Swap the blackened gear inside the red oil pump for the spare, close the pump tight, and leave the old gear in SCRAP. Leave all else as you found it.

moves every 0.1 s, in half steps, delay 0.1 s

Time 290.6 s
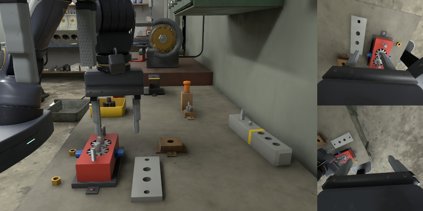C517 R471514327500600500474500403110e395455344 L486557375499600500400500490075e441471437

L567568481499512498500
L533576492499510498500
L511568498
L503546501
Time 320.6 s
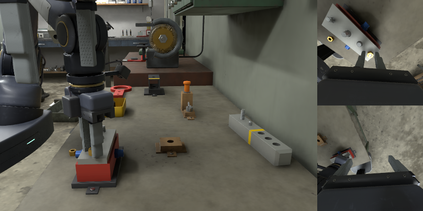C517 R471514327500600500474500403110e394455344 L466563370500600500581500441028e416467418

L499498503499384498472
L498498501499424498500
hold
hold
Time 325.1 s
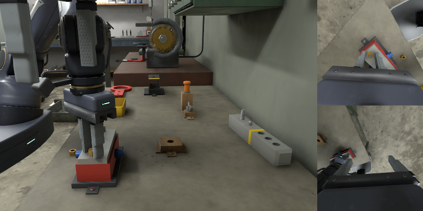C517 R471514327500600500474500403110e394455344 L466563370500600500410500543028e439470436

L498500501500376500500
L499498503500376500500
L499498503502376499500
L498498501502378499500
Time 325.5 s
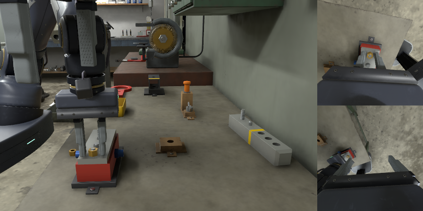C517 R471514327500600500474500403110e394455344 L466563370499600500405499468028e433467432

L498498501500376500500
L499498503499376498500
L499498503499378498500
L497500502500380500500
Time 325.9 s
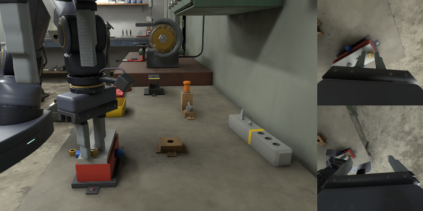C517 R471514327500600500474500403110e394455344 L466563370500600500465500406028e427466427

L498500501500378500500
L498500501500376500500
L498498501500378500500e463504467
L499498503500378500500
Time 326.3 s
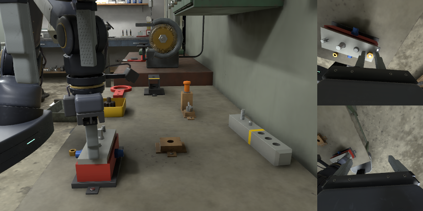C517 R471514327500600500474500403110e394455344 L466563370500600500548500412028e420466421

L499498503500376500500
L499498503500376500500
L498498501500384500472
L498500501499426498500
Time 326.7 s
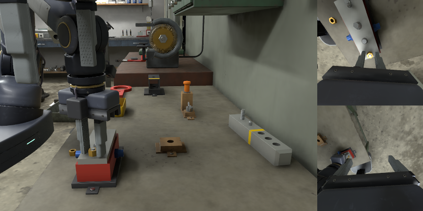C517 R471514327500600500474500403110e395455344 L466563370499600500599501490028e413468415

hold
L498498504500496500500
hold
hold
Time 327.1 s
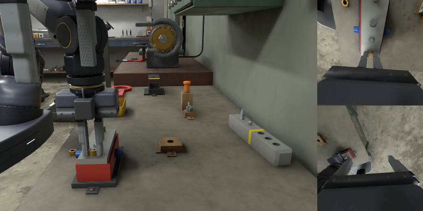C517 R471514327500600500474500403110e395455344 L466563370500600500600500503016e412468414

L498498504500508500500
L498498504500546500500
L498498504500588500500
L498498504500612500500
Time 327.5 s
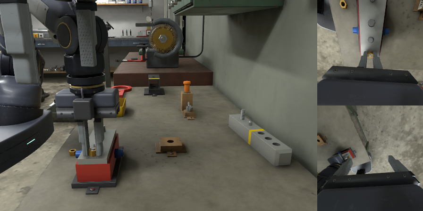C517 R471514327500600500474500403110e394455344 L466563370500600500599500483016e414467416

L499498503500616500500
L499498503500616500500
L499498503500614500500
L499498503500616500500
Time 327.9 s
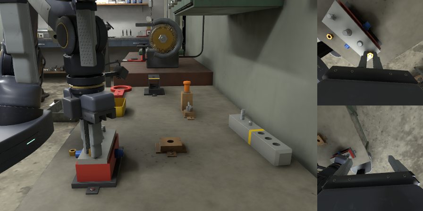C517 R471514327500600500474500403110e394455344 L466563370500600500555500416016e421466422

L499498503500614500500
L499498503500618500500
L498498501500616500500
L498498501500616500500
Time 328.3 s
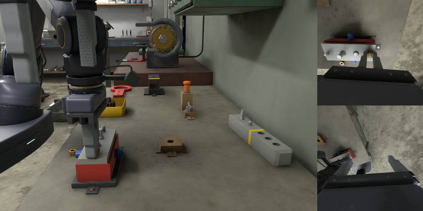C517 R471514327500600500474500403110e394455344 L466563370500600500477500403016e427466427

L498498501500616500500
L498498501500614500500
L498498501500616500500
L498498501500618500500
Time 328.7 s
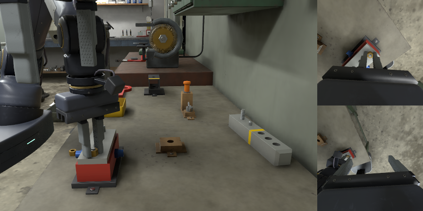C517 R471514327500600500474500403110e394455344 L466563371500600500413500450016e433467432

L498498501500616500500
L498498501500616500500
L497498499500614500500
L497498499500616500500
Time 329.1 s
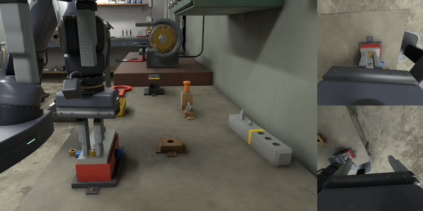C517 R471514327500600500474500403110e394455344 L466563371500600500405500530016e439470436

L497498499501616502500
L497498499501616502500
L497498499500610500500
L496498501498592501500
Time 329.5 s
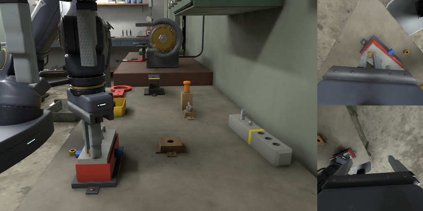C517 R471514327500600500474500403110e394455344 L466563371500600500456500590016e445474439

L496498501498574501500
L496498501500562500500
L497498502500558500500
L497498502500538500500
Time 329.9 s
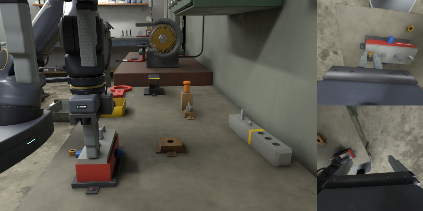C517 R471514327500600500474500403110e394455344 L466563370500600500505500600017e447476441

L498498501500518500500
hold
hold
L498498501500502500513
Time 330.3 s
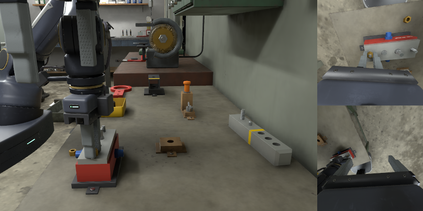C517 R471514327500600500474500403110e394455344 L466563370500600500517500599017e448476441

hold
hold
hold
hold
hold
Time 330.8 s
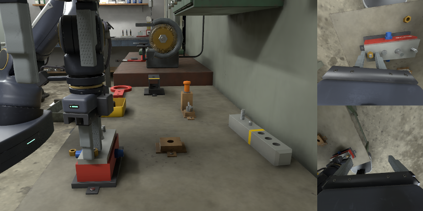C517 R471514327500600500474500403110e394455344 L466563370500600500517500598030e448476441

hold
L498484501
L498468504500496500504
L488462518500472500500
L477472533500442500500
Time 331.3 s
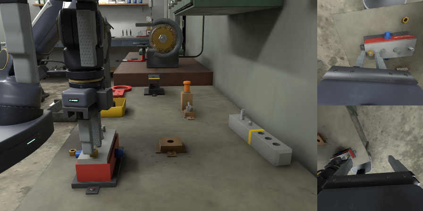C517 R471514327500600500474500403110e394455344 L465559372500600500510500599030e446473443

L467484547500420500500
L461492556500408500500
L458496563500402500500
L457498564500398500500
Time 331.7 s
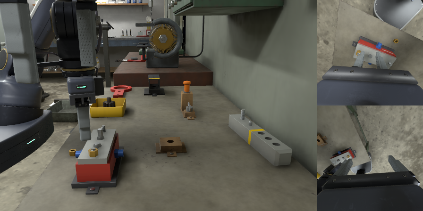C517 R471514327500600500474500403110e394455344 L458557382500600500451500587034e438464450

L457500564500398500500
L458500563500398500500
L459504560500402500500
L461512556501400502500
